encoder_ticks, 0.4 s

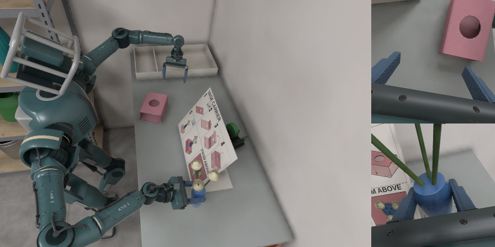R joints 109 74 -125 114 8 -30 -90, 579 -332 157, 93 12 -35, 13 -99 0, 55. L joints 109 51 -113 62 128 -92 -98, 527 354 166, -11 -39 -91, -96 28 0, 110. Torso joints 373. Base. Camera 427 -729 1018, 11 65 -75, 99 -10 6
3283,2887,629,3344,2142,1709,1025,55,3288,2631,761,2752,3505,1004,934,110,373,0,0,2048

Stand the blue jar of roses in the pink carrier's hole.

3372,2942,639,3522,2276,1645,889,49,3289,2631,761,2753,3505,1004,935,110,373,0,0,2048
